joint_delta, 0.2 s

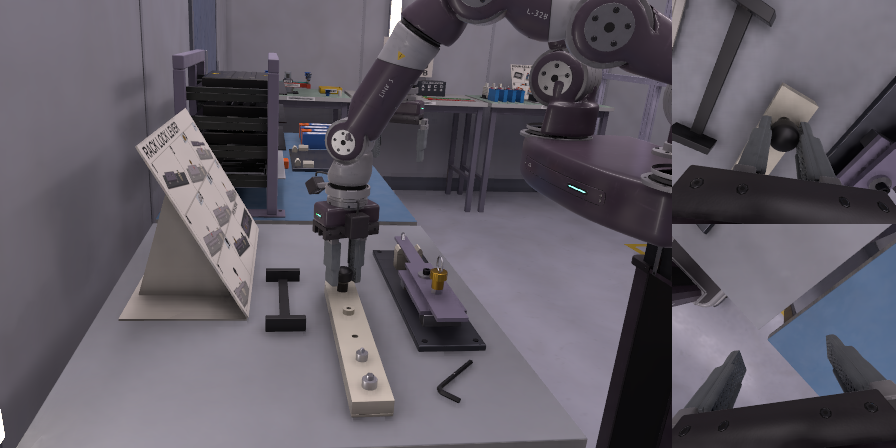R joints 46 13 35 99 0 33 72, 305 -441 168, -1 1 -100, 88 -47 -1, 94. L joints -26 61 1 87 0 31 136, 478 -18 50, 0 0 -100, -94 -34 0, 30. Torso joints 804. Base. Camera 603 834 419, -12 -94 -31, -99 11 5

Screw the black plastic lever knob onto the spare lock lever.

R500500500500500500500501 L501490500506500503499470
